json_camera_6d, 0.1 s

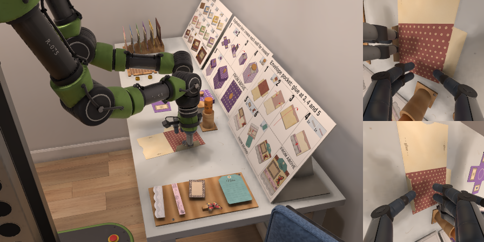R 3 54 1287, -15 49 86, -34 -84 41, 33, tips 0 -24 145, 12 26 146, -12 26 146. L 24 15 1371, 20 97 16, -32 -9 94, 37, tips 0 28 146, 12 -26 147, -12 -26 147. Base. Camera 1609, -3 -82 -57
{"right": {"position": [0.003, 0.054, 1.287], "rotation": [-0.927, 0.233, -0.294, -0.343, -0.843, 0.415], "gripper": 0.033, "thumb": [0.000, -0.024, 0.145], "index": [0.012, 0.026, 0.146], "middle": [-0.012, 0.026, 0.146]}, "left": {"position": [0.024, 0.015, 1.371], "rotation": [-0.924, 0.244, -0.294, -0.323, -0.087, 0.942], "gripper": 0.037, "thumb": [0.000, 0.028, 0.146], "index": [0.012, -0.026, 0.147], "middle": [-0.012, -0.026, 0.147]}, "base": [0.000, 0.000, 0.000]}

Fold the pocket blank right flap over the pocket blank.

{"right": {"position": [0.000, 0.054, 1.302], "rotation": [-0.926, 0.233, -0.297, -0.343, -0.847, 0.407], "gripper": 0.030, "thumb": [0.000, -0.020, 0.144], "index": [0.012, 0.026, 0.146], "middle": [-0.012, 0.026, 0.146]}, "left": {"position": [0.024, 0.020, 1.374], "rotation": [-0.925, 0.239, -0.296, -0.322, -0.075, 0.944], "gripper": 0.045, "thumb": [0.000, 0.036, 0.147], "index": [0.012, -0.026, 0.146], "middle": [-0.012, -0.026, 0.146]}, "base": [0.000, 0.000, 0.000]}
